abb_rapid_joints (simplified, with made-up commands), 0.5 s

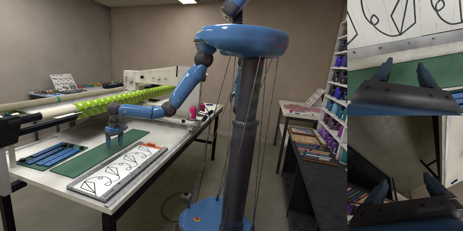R joints 50 1 132 0 -108 31, 335 -519 1064, 27 -32 -91, 96 20 22, 94. L joints 68 28 70 0 -98 -59, 277 697 919, 0 0 -100, -15 99 0, 66. Torso joints 777. Base. Camera -846 1156 1422, 76 -60 -25, -61 -79 5
T_ROB_R: MoveAbsJ [50.0,1.0,131.6,-0.1,-107.6,30.7], v10, fine, tool0;
T_ROB_R: g_MoveTo 94.0;
T_ROB_L: MoveAbsJ [67.8,27.7,69.9,0.1,-97.7,-59.0], v10, fine, tool0;
T_ROB_L: g_MoveTo 65.6;
Set_torso [776.5];
Set_base [0.0,0.0,0.0];

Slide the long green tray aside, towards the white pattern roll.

T_ROB_L: MoveAbsJ [66.0,28.8,68.0,-0.1,-96.6,-109.2], v40, fine, tool0;
T_ROB_L: g_MoveTo 16.8;
Set_base [-0.1,0.0,0.0];
